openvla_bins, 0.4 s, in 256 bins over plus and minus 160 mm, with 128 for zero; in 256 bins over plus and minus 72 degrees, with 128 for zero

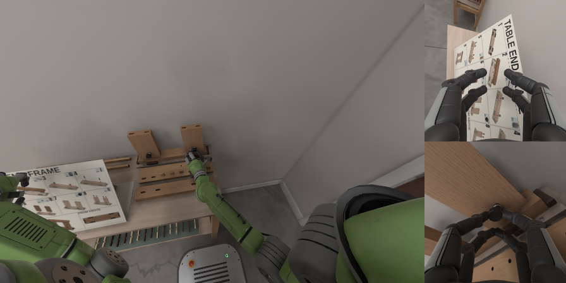R -108 62 775, -33 -60 73, 66 41 63, 18, tips 17 -16 146, 18 18 146, -18 4 146, -18 -5 145. L -602 154 426, -61 20 76, -2 -97 24, 29, tips 18 23 147, 18 -23 147, -18 -23 147, -18 22 146. Base. Camera 1553, 0 -66 -75

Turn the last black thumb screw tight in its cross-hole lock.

126 126 125 123 105 149 5 129 128 128 127 128 128 128 128 128 128 128 128 128 128 128 128 128 128 60 128 128 128 128 128 128 128 128 128 128 128 128 128 128 128
